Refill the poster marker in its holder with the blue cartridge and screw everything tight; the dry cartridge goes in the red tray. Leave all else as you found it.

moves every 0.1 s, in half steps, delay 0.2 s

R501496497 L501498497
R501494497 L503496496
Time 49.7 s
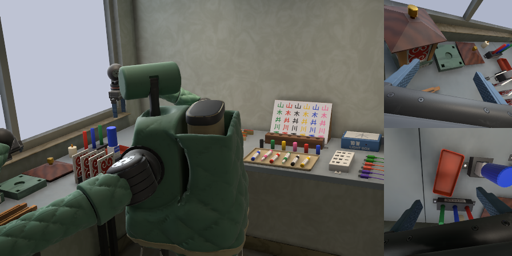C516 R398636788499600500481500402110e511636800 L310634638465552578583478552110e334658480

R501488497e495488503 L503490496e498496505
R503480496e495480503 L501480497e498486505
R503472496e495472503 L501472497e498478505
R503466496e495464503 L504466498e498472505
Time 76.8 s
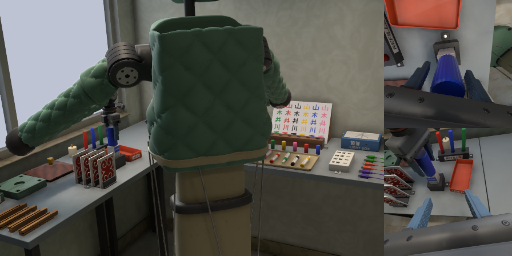C516 R438638759427565521527500596066e602617766 L392657755500600500565500424070e323624651

L501496497500580500500e484470514
L503498496500598500500
L504496498502606499500
L504496498502610499500
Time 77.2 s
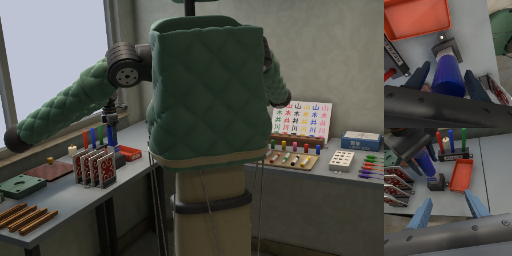C516 R438638760427565521527500596066e602617766 L392657755500600500528500404070e320618652

L502496499500610500500
L502496499500610500500
L502498499500608500500e489472514
L503496496500608500500
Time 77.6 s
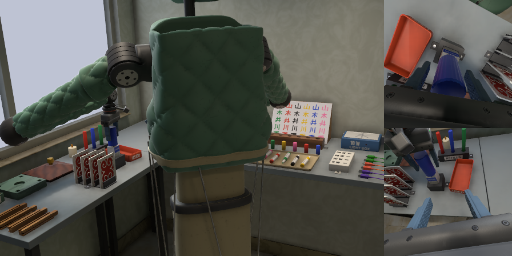C516 R438638759427565521527500596066e602617766 L392657755500600500459500409070e317613653

L504496498500610500500
L504498498500608500500
L502496499500610500500
L501496497500610500500
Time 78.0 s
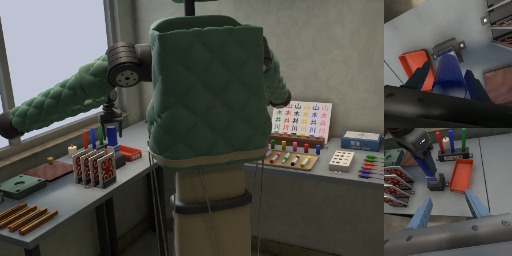C516 R438638759427565521527500596066e602617766 L392657755500600500403500475070e314606655

L501496497500610500500
L504496498500610500500
L504496498500608500500e494480516
L502496499500608500500
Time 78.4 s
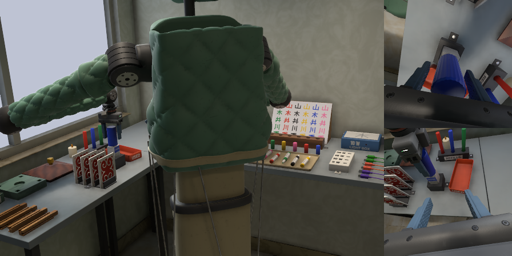C516 R438638759427565521527500596066e602617766 L392657754500600500415500553070e313601656

L502496499500608500500
L504498498500610500500
L503498496500610500500
L501496497500610500500
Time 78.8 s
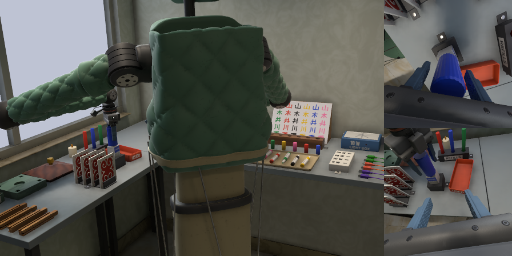C516 R438638760427565521527500596066e602617766 L392657755500600500468500595070e311597658

L502496499500608500500
L504496498502608499500
L504498498500608500500e497484512
L502496499500610500500
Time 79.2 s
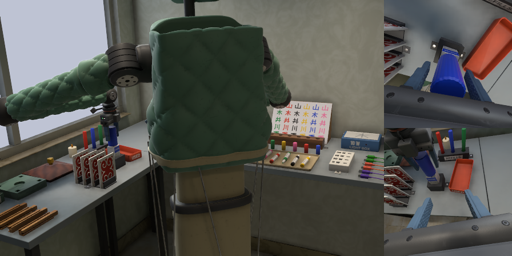C516 R438638759427565521527500596066e602617766 L392657755500600500554500584070e310593659

L502496499500610500500
L501496497500610500500
L503498496500612500500
L504496498500608500500
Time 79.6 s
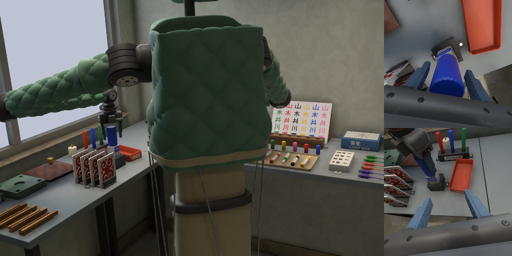C516 R438638760427565521527500596066e602617766 L392657755500600500598500519070e309590660

L504496498500586500500
L502496499500562500460
L502498499500536500460
L502498499500516500460
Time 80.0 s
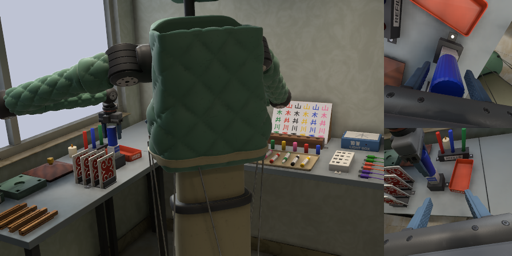C516 R438638759427565521527500596066e602617766 L392657754500600500587500452070e309587661

L503496496500504500460
L503496496500500500490
L502496499500500500490
L502496499500500500490
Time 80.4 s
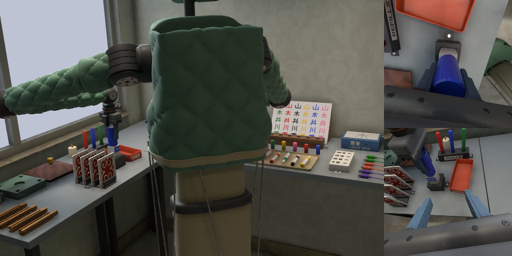C516 R438638760427565521527500596066e602617766 L392657754500600500581500441045e309587661

hold
hold
hold
L504496498500476500500e502500508
L504494498500448500500
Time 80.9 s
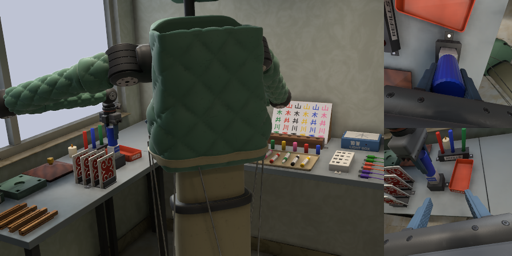C516 R438638759427565521527500596066e602617766 L392657754500600500581500442045e309587661

L504494498500420500500
L504494498500402500500
L503494496500394500500
L503494496500390500500
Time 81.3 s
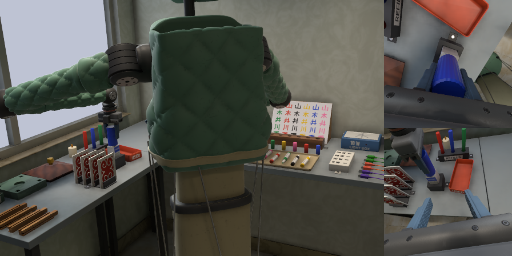C516 R438638760427565521527500596066e602617766 L392657755500600500598500481045e309588660

L504496498500388500500
L504496498499388498500
L504496498499392498500e507516506
L504496498500392500500
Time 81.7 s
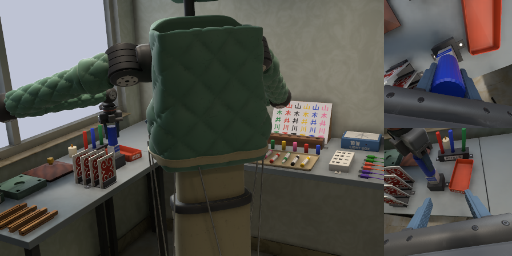C516 R438638759427565521527500596066e602617766 L392657755500600501581500558045e310592659

L504496498498390501500
L504496498499390498500
L504496498499388498500
L504496498500390500500
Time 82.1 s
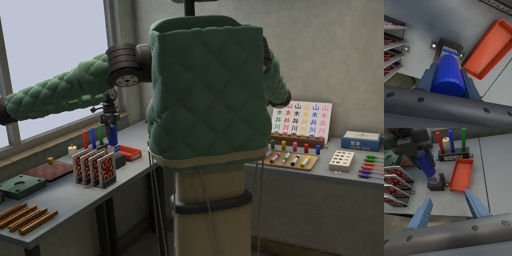C516 R438638759427565521527500596066e602617766 L392656755500600500516500599045e311595658

L504496498500390500500e505518502
L504496498500390500500
L501496497500390500500
L503496496500392500500
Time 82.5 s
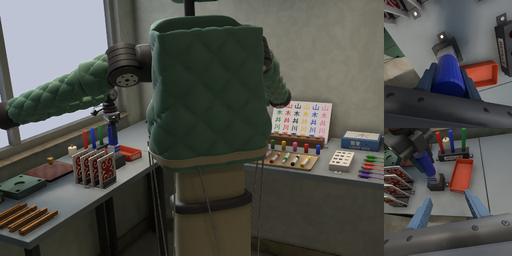C516 R438638759427565521527500596066e602617766 L392656755500600500448500586045e312598657

L504496498500392500500
L502496499500392500500
L502498499500390500500
L504496498500392500500e512524503
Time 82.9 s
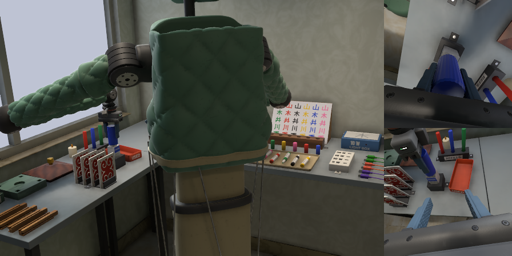C516 R438638759427565521527500596066e602617766 L392656754500600500401500512045e314604656

L504496498500390500500
L502496499501390502500
L501498497501388502500
L504496498500388500500
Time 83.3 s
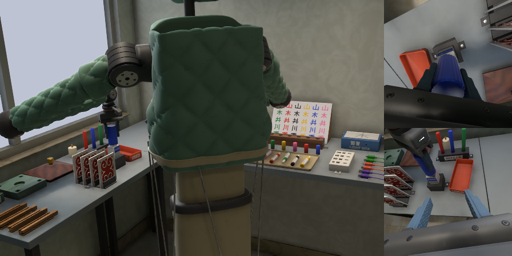C516 R438638760427565521527500596066e602617766 L392656755501600500416501446045e315607655

L504496498500392500500e515530504
L502496499500392500500
L502496499500392500500
L504496498500396500500
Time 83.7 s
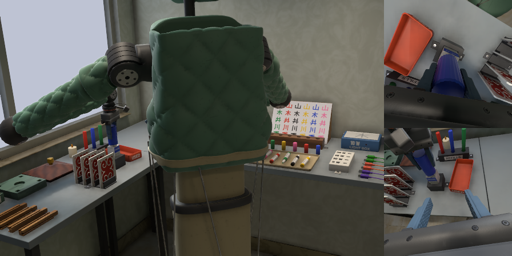C516 R438638759427565521527500596066e602617766 L392656754500600500492500400045e318615653

L504496498501412502500
L501494497499434503500
L504490498500462500500
L502486499500486500500
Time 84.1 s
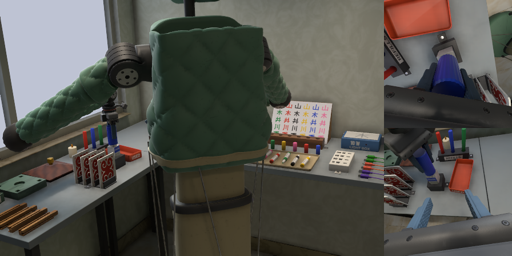C516 R438638759427565521527500596066e602617766 L392656754500600500557500418045e322621652

L502482499
L502482499
L504486498
hold
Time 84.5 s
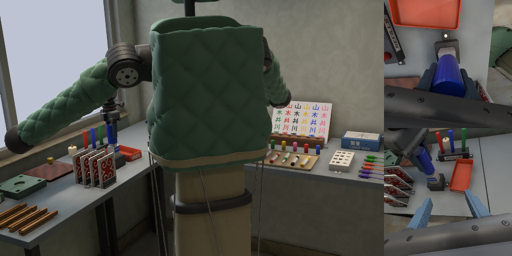C516 R438638759427565521527500596066e602617766 L392654755500600500566500425045e322622652

hold
hold
L501486497e501494511
L501472497e498490514
L502450499e499488521
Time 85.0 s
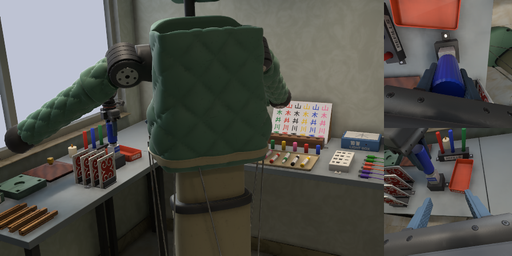C516 R438638759427565521527500596066e602617766 L392652754500600500566500425045e322621653

L503432496500502500500e496486524
L494422487500510500500
L482428471500520500500
L460454448500530500500
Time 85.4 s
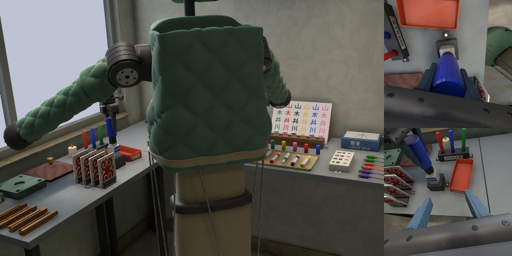C516 R438638759427565521527500596066e602617766 L392641754500600500565500424045e319616655

L443484425500536500500
L436496415500538500500
L437496412500540500500
L440496418498538501500
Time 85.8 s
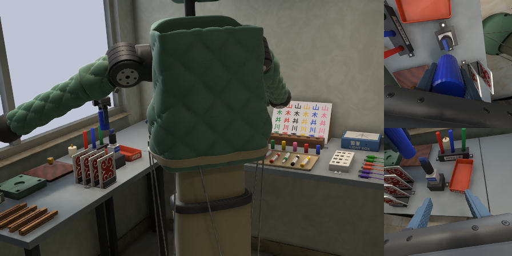C516 R438638759427565520527500596066e601617766 L382634742500600500546500411045e310601637

L442498423498536501500
L444496427500534500500
L446496428500534500500
L449496429500532500500
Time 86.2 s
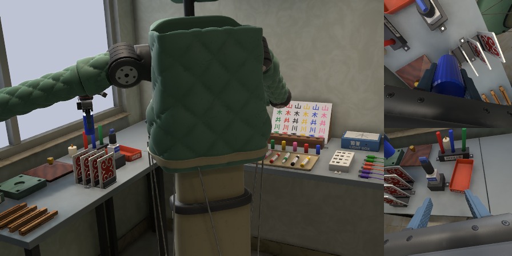C516 R438638759427565521527500596066e602617766 L369634725500600500519500402045e303574615

L447496430500532500500
L448496432500532500500e515368447
L444496427500534500500e524380442
L438496419500538500500
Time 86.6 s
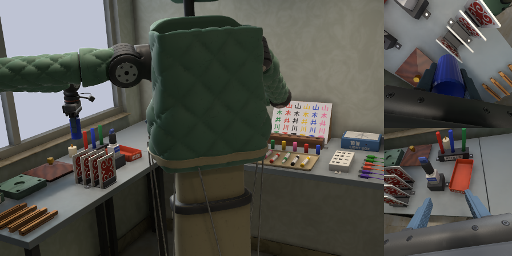C516 R438638759427565521527500596066e602617766 L357634711500600500495500400045e304538601

L434498411499540498500
L436500411500540500500
L439512416500540500500
L443532425498540501500
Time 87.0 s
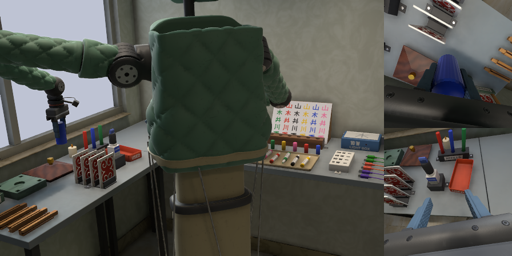C516 R438638759427565521527500596066e602617766 L343634694501600500468501405045e313510589

L454560440498540501500
L471582461500540500500
L486598480500540500500
L498602490501540502500
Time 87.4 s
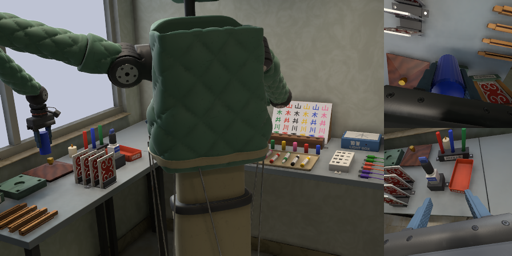C516 R438638759427565521527500596066e602617766 L333641680501600500445500416045e316503587

L503604496501540502500
L504600498501540502500
L505592497500536500500
L504576498501526502500
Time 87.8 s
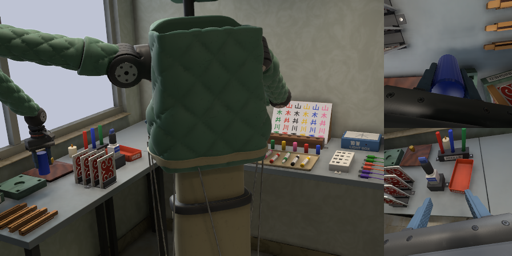C516 R438638760427565520527500596066e602617766 L331667678501600500420501439045e308521595

L504558498501516502500
L504538498
L502526499
L502518499
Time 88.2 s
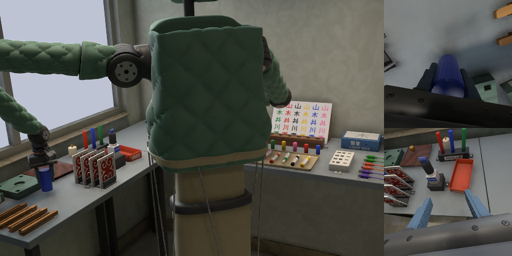C516 R438638759427565521527500596066e602617766 L331683678500600500411500454045e305533598

L504508498
hold
hold
L502500499499500498525
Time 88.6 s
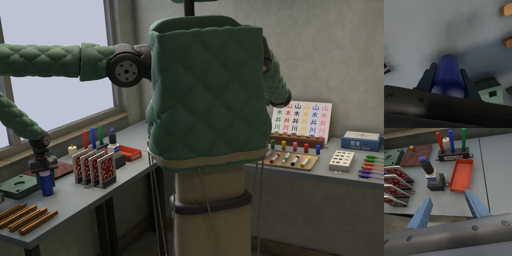C516 R438638759427565521527500596066e602617766 L331686678500600500411500454045e305536599

hold
hold
hold
L503492496
